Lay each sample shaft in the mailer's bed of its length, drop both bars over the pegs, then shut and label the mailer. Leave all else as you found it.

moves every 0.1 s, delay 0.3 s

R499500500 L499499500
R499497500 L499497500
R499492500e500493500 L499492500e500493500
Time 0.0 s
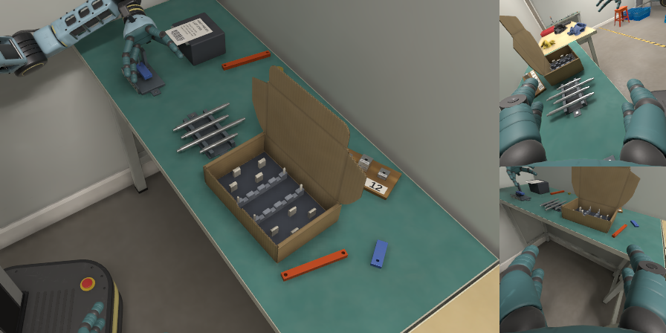C551 R451705328543537582590490457112t519434631i519566631m481566631r481434631e365724300 L439708498540529413411535471112t519566631i519434631m481434631r481566631e351715514

R499484500e500484500 L499484500e500485500
R499476499e500477500 L499476500e500477500
R499469499e502472499 L499469499e501473501
R499468499e502471498 L499468499e501471501
R499468500e502471499 L499468499e501471501
R499471500e500472500 L499471500e501472500
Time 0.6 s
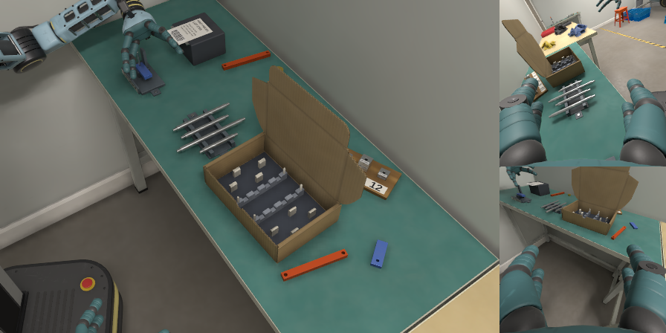C551 R451700328543537582590490457112t519434631i519566631m481566631r481434631e365718300 L439703498540529413411535471112t519566631i519434631m481434631r481566631e351708515

R499472500e500472500 L499472500e500472500
R499472500e500472500 L499472500e500472500
R499472500e500472500 L499472500e500472500
R499472500e500472500 L499472500e501472500
R499472500e500472500 L499472500e501473500
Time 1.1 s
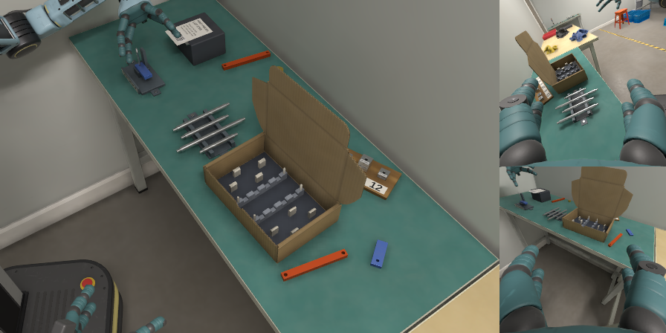C551 R451687328543538582590490457112t519434631i519566631m481566631r481434631e365706300 L439690498540529413411535471112t519566631i519434631m481434631r481566631e352696515

R499474500e500473501 L499474500e500473500
R499479500e498475502 L499479500e499475499
R499487499e498483502 L499487499e499482499
Le500491499
hold
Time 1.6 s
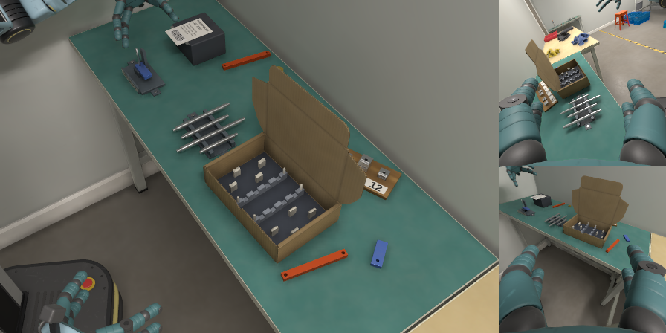C551 R451676328543538582590490457112t519434631i519566631m481566631r481434631e365694300 L439679498540529413411535471112t519566631i519434631m481434631r481566631e351685515

R499499500 L499498500
hold
hold
hold
B501499501
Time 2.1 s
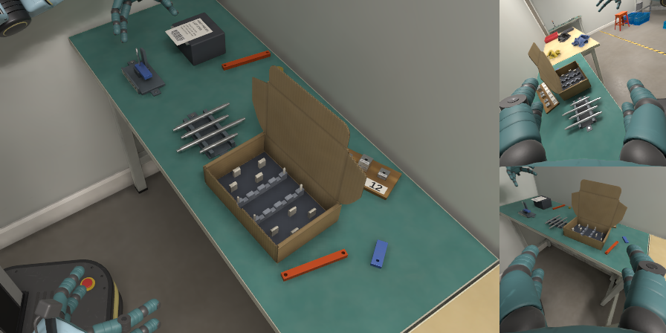C551 R451674328543538582590490457112t519434631i519566631m481566631r481434631e364692300 L439676498540529413411535471112t519566631i519434631m481434631r481566631e351683514

B506495504
B515487510
B526479516
B535472521
B542466526
B547461530
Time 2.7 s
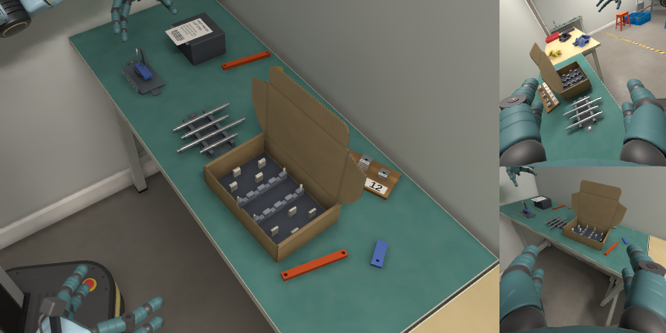C551 R456673328541538583591490459112t519434631i519566631m481566631r481434631e373692297 L440676498542529414412535469112t519566631i519434631m481434631r481566631e355683511

B551459532
B552459532
B551460531
B547462530
B542466527
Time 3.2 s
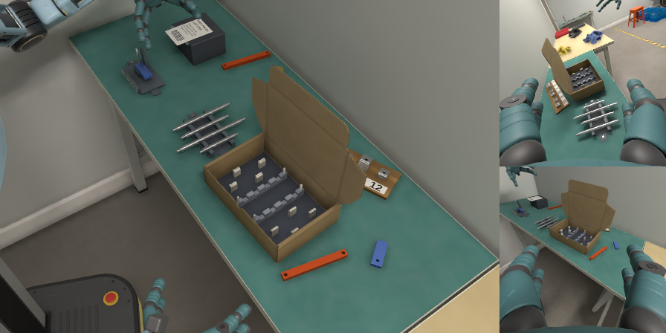C551 R490673324533537587594490469112t519434631i519566631m481566631r481434631e412692285 L457676492550529419415535460112t519566631i519434631m481434631r481566631e370683496

B535471522
B527478517
B518485511
B508493505
hold
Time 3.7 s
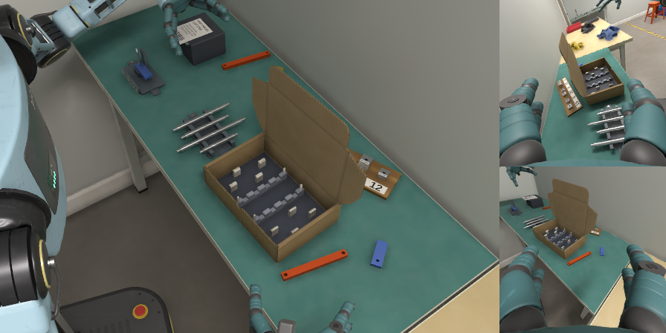C551 R522674324524537590597491478112t519434631i519566631m481566631r481434631e445692278 L473676488558530424419535452112t519566631i519434631m481434631r481566631e384683484

hold
hold
hold
hold
hold
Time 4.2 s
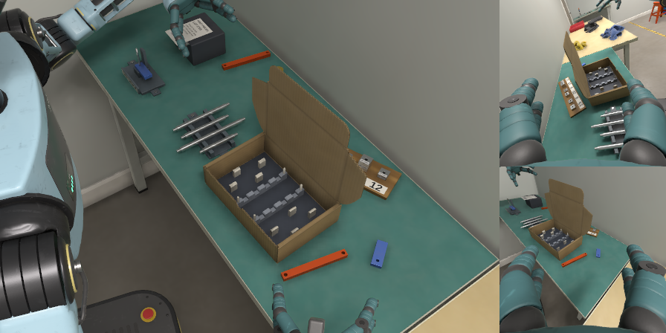C551 R525673325523537590597490479112t519434631i519566631m481566631r481434631e448692278 L474676488559529425420535451112t519566631i519434631m481434631r481566631e385683483

hold
hold
hold
hold
L499502499500497503500t500495500i500505500m500505500r500495500
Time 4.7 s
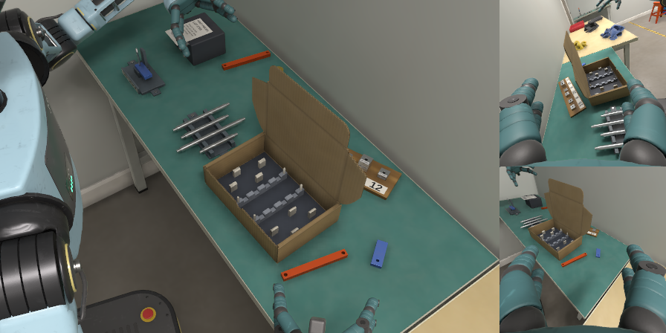C551 R526673325523537590597490479112t519434631i519566631m481566631r481434631e448692278 L475676488559529425420535451112t519566631i519434631m481434631r481566631e386683483

L498506499500493506500t500488500i500512500m500512500r500488500
L497512499500487512500t500488500i500512500m500512500r500488500
L497517498500482516500t500489500i500511500m500511500r500489500
L497520498500478520500t500489500i500511500m500511500r500489500
L497522498499476521500t500489500i500511500m500511500r500489500
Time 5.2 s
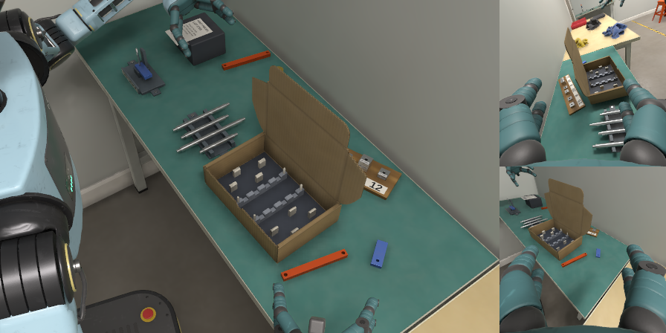C551 R526673325523538590597490479112t519434631i519566631m481566631r481434631e448692278 L475678488562533429422530446097t519556631i519443631m481443631r481557631e383683482

L497523498499475522500t500489500i500511500m500511500r500489500
L497523498499475522500t500489500i500511500m500511500r500489500
L497523498500475522500t500489500i500511500m500511500r500489500
L498523498500476522500t500488500i500511500m500511500r500489500
L498523497500476522500t500488500i500512500m500512500r500488500
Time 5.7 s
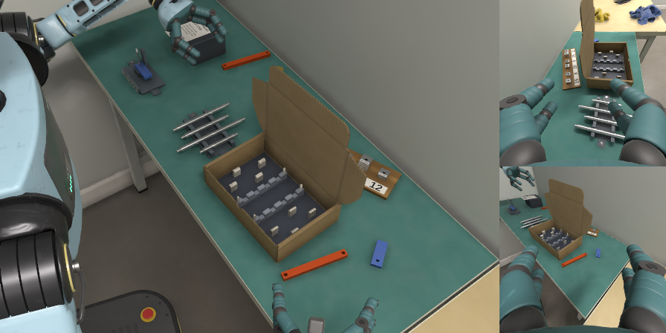C551 R526673325523537590597490479112t519434631i519566631m481566631r481434631e448692278 L474688488569552450439507421066t519540631i519458631m481458631r481542631e372683480

L498523498499475523500t500488500i500512500m500512500r500488500
L498523498499475523500t500488500i500512500m500512500r500488500
L498523498500475523500t500494500i500512500m500512500r500488500
L499523498500475522500t500496500i500506500m500506500r500494500
L499523498500475522500t500498499i500503499m500503499r500497499
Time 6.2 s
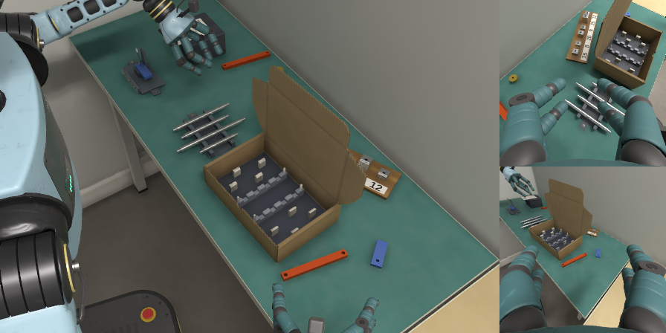C551 R526673325523538590597490479112t519434631i519566631m481566631r481434631e448692278 L474699487562574473470491405032t519522631i519474632m481474632r481526632e368677482

L499523499499475522500t500494498i500507497m500507497r500493497
L499524499499475522500t500499500i500502500m500502500r500498500
L498524500500474522500
L498524500500474523500
L499524500500474523500
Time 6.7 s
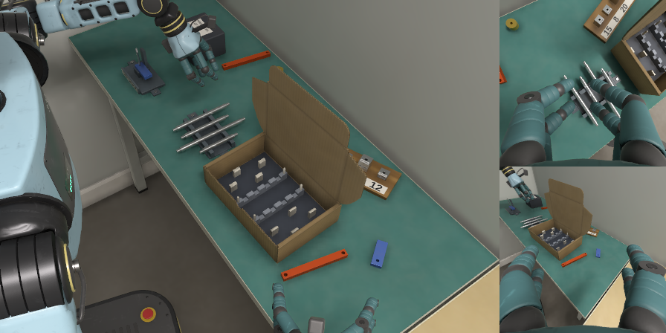C551 R526673325523538590597490479112t519434631i519566631m481566631r481434631e448692278 L473709487541591491509486401016t519516630i519483630m481483630r481517630e375670489

L500525499499475522500
L500529498500477521500
L499532498500480519500
L499531498500487513500
L499527499
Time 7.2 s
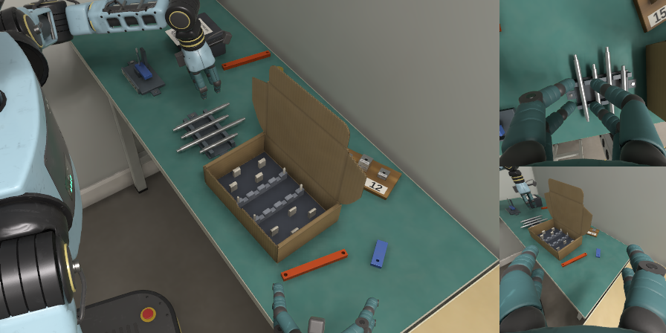C551 R526673325523538590597490479112t519434631i519566631m481566631r481434631e448692278 L472720487511599499547494412019t519517631i519482631m481482631r481518631e390675490

L499518499
hold
hold
hold
hold
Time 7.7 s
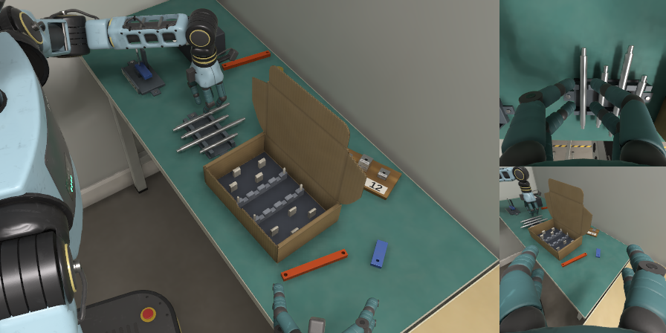C551 R526673325523538590597490479112t519434631i519566631m481566631r481434631e448692278 L472730487500600500557500418019t519517631i519482631m481482631r481518631e396679487

hold
hold
L498499500
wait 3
L499504500
L499510500
L500516500
L500519499
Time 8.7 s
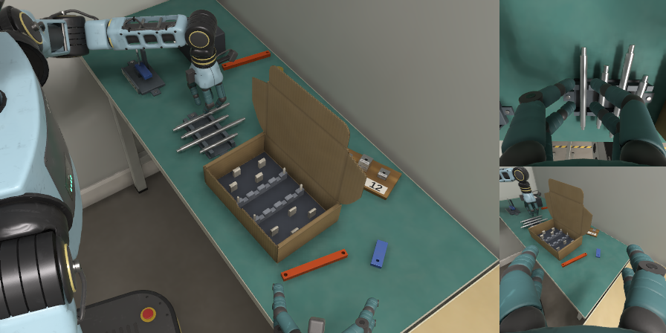C551 R526673325523537590597490479112t519434631i519566631m481566631r481434631e448692278 L472730487500600500557500418019t519517631i519482631m481482631r481518631e395679487

L500518500
L499516500t500495500i500506500m500506500r500494500
L499510500
L499506499t500494500i500506500m500506500r500494500
Lt500499500i500506500m500506500r500494500
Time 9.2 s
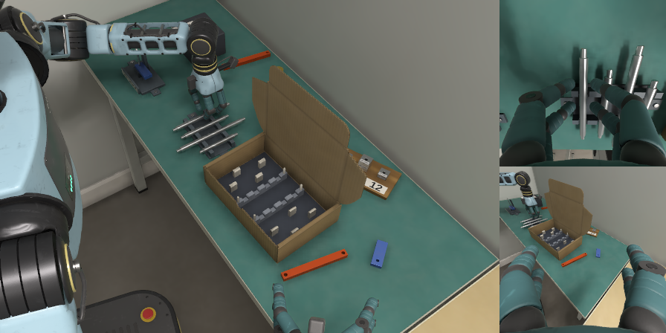C551 R526673325523538590597490479112t519434631i519566631m481566631r481434631e448692278 L472737487500600500557500418019t519517631i519482631m481482631r481518631e396681485

L499500500501499500500i500506500m500506500r500499500
Lt500492497i500512495m500512495r500488495
L499498500t500483492i500522487m500522487r500477487
L499494500t500477488i500529481m500530481r500468480
L499488500
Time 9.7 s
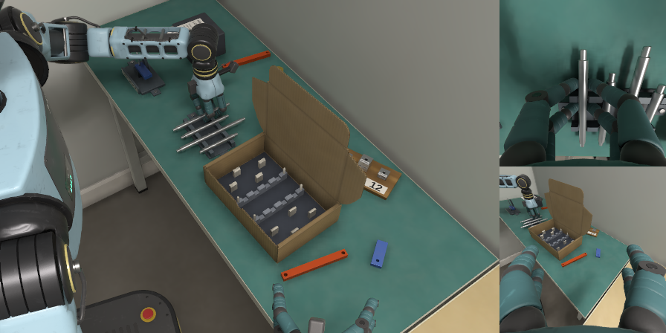C551 R526673325523537590597490479112t519434631i519566631m481566631r481434631e448692278 L472739487500600500557500418009t519514632i519489632m481489632r481513632e396682485

L499479500
L499473500t500480490
L500472500
L499477500
L499485500
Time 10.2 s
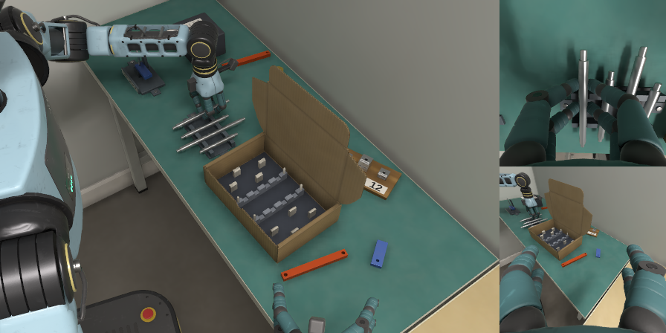C551 R526673325523538590597490479112t519434631i519566631m481566631r481434631e448692278 L472735487500600501558501418005t519511630i519490631m481490631r481511631e395681486

hold
hold
hold
hold
L499492499
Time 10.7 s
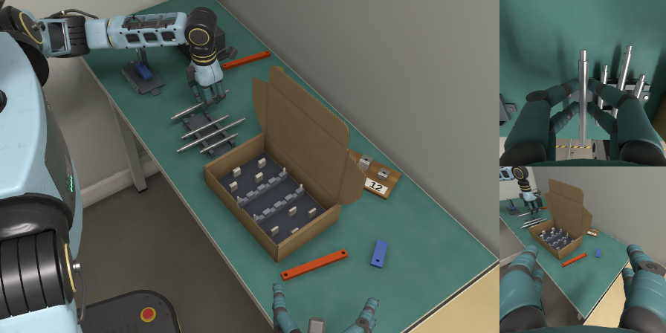C551 R526673325523537590597490479112t519434631i519566631m481566631r481434631e448692278 L472728487500600501558501418005t519511630i519490631m481490631r481511631e396679487

L499484496500502500500
L499479483502508500500
L499479468504515499500
L498484450506522499500
L497488439507527499500
L498491433508530499500e518504495
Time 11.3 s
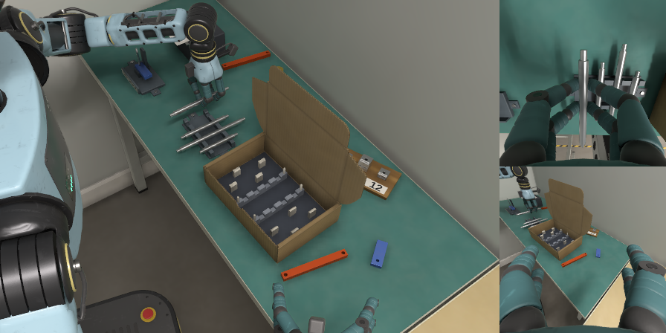C551 R526673325523538590597490479112t519434631i519566631m481566631r481434631e448692278 L472723484500600502554501416005t519511630i519490631m481490631r481511631e396678487

L499492432509531499500e525502495
L505493434509531499500e534500494
L511495437508532499500e542499490
L521496442508532499500e550496488
L529498447509532499500e552496482
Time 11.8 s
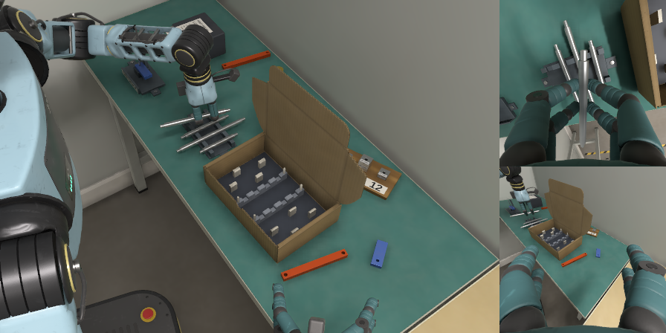C551 R526673325523538590597490479112t519434631i519566631m481566631r481434631e448692278 L472719459505599513517512402005t519511630i519490631m481490631r481511631e404680485

L539500454509532499500e553497476
L547501459509531498500e550496472
L554502465508530498500
L559503471508529498500
L562503475508528498500
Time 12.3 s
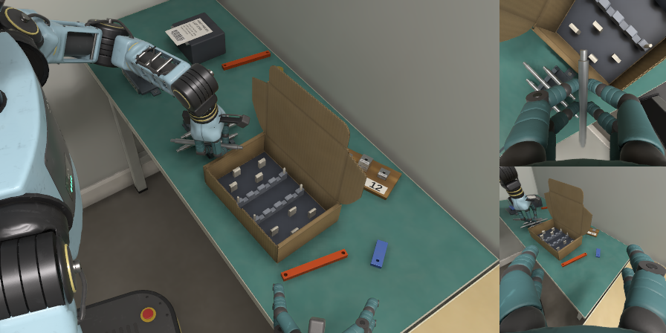C551 R526673325523538590597490479112t519434631i519566631m481566631r481434631e448692278 L484718437514597522473525407005t519511630i519490631m481490631r481511631e425679477

L563504477508528497500
L559504479507526497500
L552505482506523498500
L536509488505516498500
L521512494
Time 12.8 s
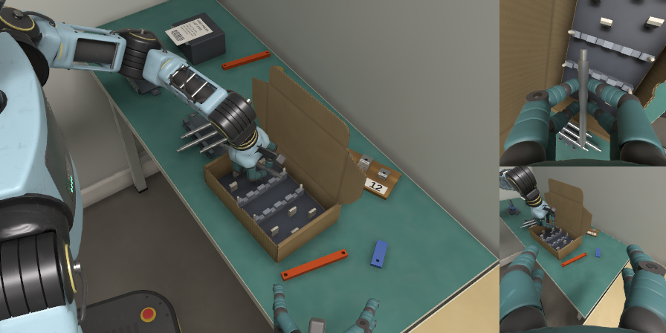C551 R526674325523538590597490479112t519434631i519566631m481566631r481434631e448692278 L509720426525593526439536429005t519511630i519490631m481490631r481511631e442675464

L508511498501504499500
hold
L499502501
hold
hold
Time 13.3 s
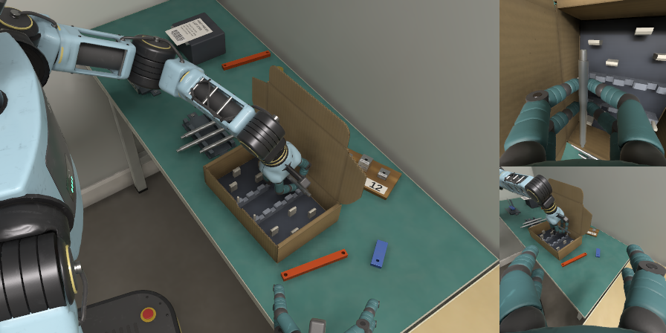C551 R526674325523537590597490479112t519434631i519566631m481566631r481434631e448692278 L522724421531591526428541443005t519511630i519490631m481490631r481511631e447674458

hold
L500506501
L501513502500501499500
L502521503e500503497
L503525504501501500500
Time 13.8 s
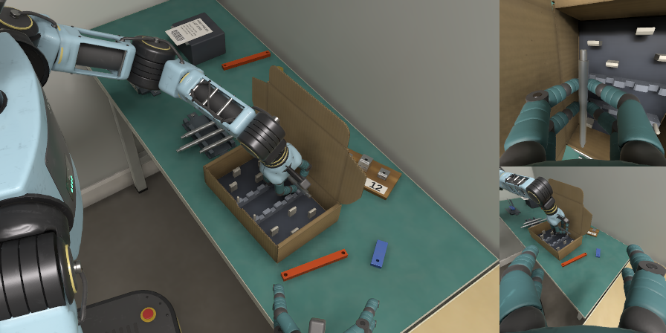C551 R526673325523537590597491479112t519434631i519566631m481566631r481434631e448692278 L522725422532591526428541443005t519511630i519490631m481490631r481511631e447674458

L502523503
L501520502
L499516501
L498513501
L498508500
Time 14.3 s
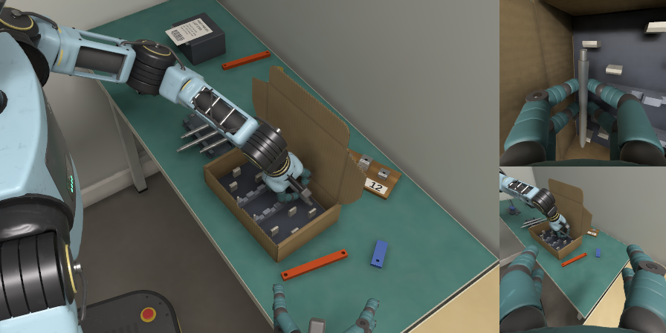C551 R526674325523537590597491479112t519434631i519566631m481566631r481434631e448692278 L524735423532591526428541444005t519511630i519490631m481490631r481511631e446676456

Lt500481491m500529481
hold
hold
Lt500490496i500515492m500516492r500483492
L499498501t500499500i500499500m500500501r500499500
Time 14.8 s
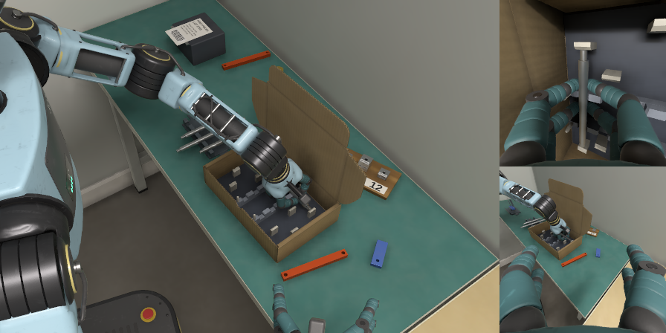C551 R526673325523537590597490479112t519434631i519566631m481566631r481434631e448692278 L523738422532591526428541444005t519511630i519490631m481490631r481511631e446677455

Lt500502500i500498500m500498500r500502500
Lt500504500i500496500m500496500r500504500
Lt500504499r500504499
hold
Lt500501500i500497500m500497500
Lm500497500r500501500
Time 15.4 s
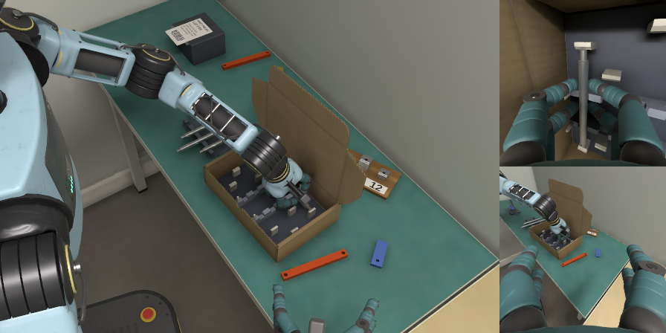C551 R526674325523537590597491479112t519434631i519566631m481566631r481434631e448692278 L523738423532591526428541444013t519515631i519486631m481486631r481515631e446677455

Lt500501501
hold
L499495500i500499500
L498487500
L496473500
L491457498499499500500
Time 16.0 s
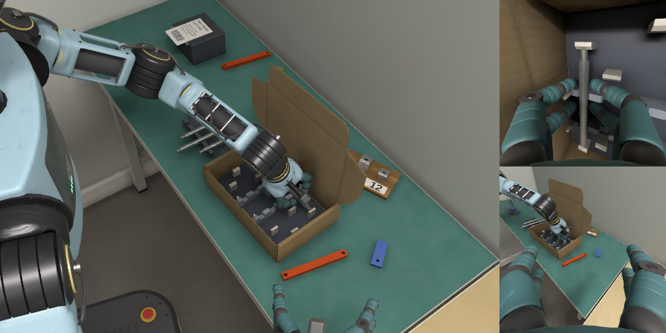C551 R526673325523537590597490479112t519434631i519566631m481566631r481434631e448692278 L523738423532591526428541444017t519517631i519483631m481483631r481517631e446677455

L479453503497493500500t500501500m500499500r500501500
L463460514495483501500e488495527
L449474525492475502500
L441485533491470502500
L438492536490467502500
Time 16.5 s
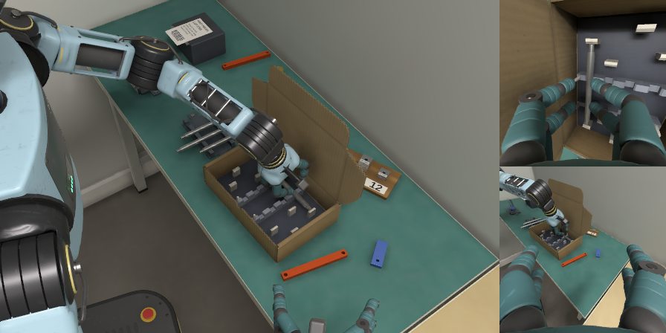C551 R526674325523537590597491479112t519434631i519566631m481566631r481434631e448692278 L518723423530592525432540439019t519518631i519483631m481482631r481517631e445674461

L438494538490466503500
L440496538490466503500
L443497539490466503500e452502532
L448499541490466503500
L455500544490466503500
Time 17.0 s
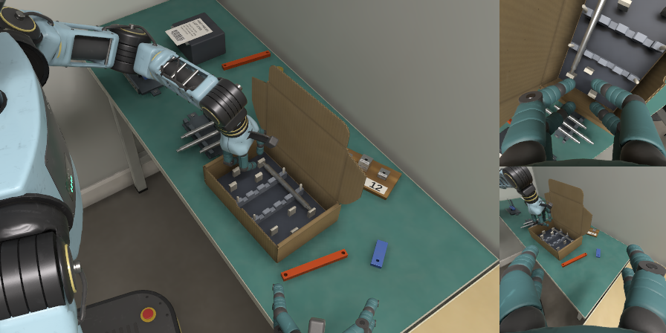C551 R526673325523537590597491480112t519434631i519566631m481566631r481434631e448692278 L493719437518596522465527410019t519518631i519483631m481482631r481518631e428678476

L463502547490466503500
L473504550490466502500
L484507553491466502500
L494509556491466502500
L502513556492467502500
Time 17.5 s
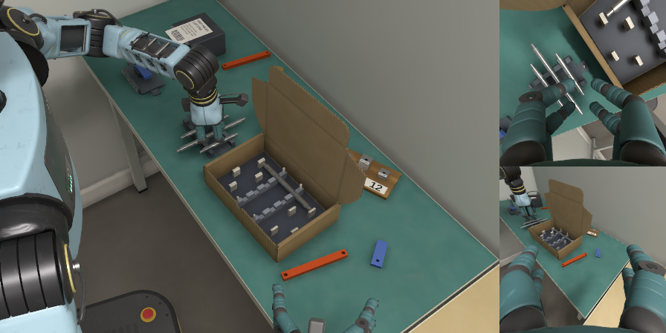C551 R526673325523537590597490480112t519434631i519566631m481566631r481434631e448692278 L476719455506599513511512401019t519518631i519483631m481482631r481518631e408676487

L505519553492470501500
L504524540494478501500
L502526524497487500500
L500521510
L499513502
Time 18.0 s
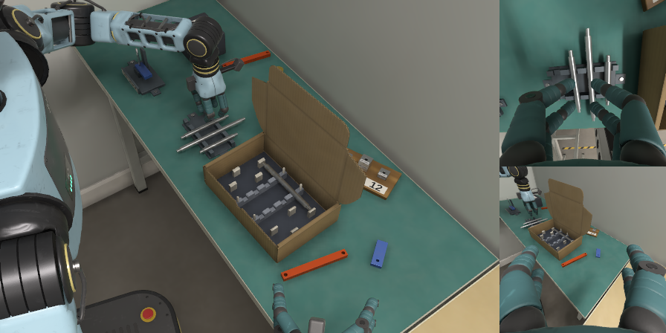C551 R526673325523537590597490479112t519434631i519566631m481566631r481434631e448692278 L475725476500600501552501415019t519518631i519483631m481482631r481518631e400673490

hold
hold
hold
L500505500
L500510500
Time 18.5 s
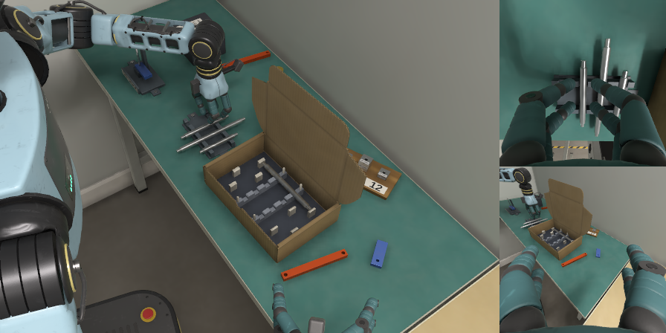C551 R526673325523537590597490479112t519434631i519566631m481566631r481434631e448692278 L475731478500600501557500418019t519518631i519483631m481482631r481518631e399675489

L500516500499501500500e502502499
L500518500
L499518500
L499515500500500500500t500495500i500505500m500505500r500496500
L499510500
L499506500t500495500i500505500m500505500r500496500
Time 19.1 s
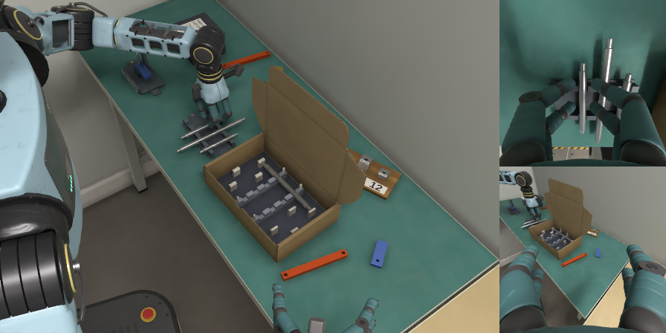C551 R526673325523537590597490479112t519434631i519566631m481566631r481434631e448692278 L476736479500600500556500417019t519518631i519483631m481482631r481518631e400676489

L499502500t500495500i500505500m500505500r500496500
L499500500t500495500i500505500m500505500r500496500
Lt500500499i500500499m500506500r500496500
L499498500t500498499i500503499m500503499r500499500
L499494500t500491496i500514494m500514494r500488495
